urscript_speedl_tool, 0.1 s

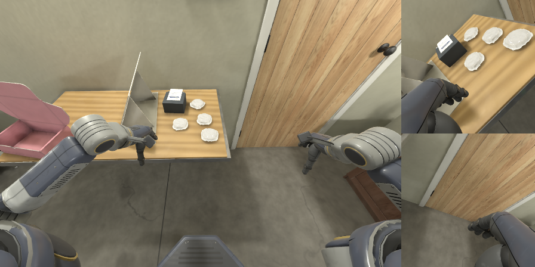R 363 451 286, 0 100 0, 34 0 94, 96, tips 15 -12 123, 21 104 125, 4 105 125, -13 106 121, -28 104 102. L -194 453 320, 0 100 0, -17 0 -99, 96, tips 15 11 123, 21 -104 125, 4 -105 126, -13 -106 122, -28 -104 103. Base. Head 0 49. Camera 1366, 0 75 66, 100 0 0

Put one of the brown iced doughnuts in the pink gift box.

speedl(in_tool([0.000, 0.000, 0.000, 0.00, 0.00, 0.00]), a=5) # right
rq_move(0) # right
set_thumb([0.000, 0.000, 0.000]) # right
set_index([0.000, 0.000, 0.000]) # right
set_middle([0.000, 0.000, 0.000]) # right
set_ring([0.000, 0.000, 0.000]) # right
set_little([0.000, 0.000, 0.000]) # right
speedl(in_tool([0.000, 0.000, 0.000, 0.00, 0.00, 0.00]), a=5) # left
rq_move(0) # left
set_thumb([0.000, 0.000, 0.000]) # left
set_index([0.000, 0.000, 0.000]) # left
set_middle([0.000, 0.000, 0.000]) # left
set_ring([0.000, 0.000, 0.000]) # left
set_little([0.000, 0.000, 0.000]) # left
set_base([0.011, -0.094, 0.02])
set_head([0.00, 0.00])
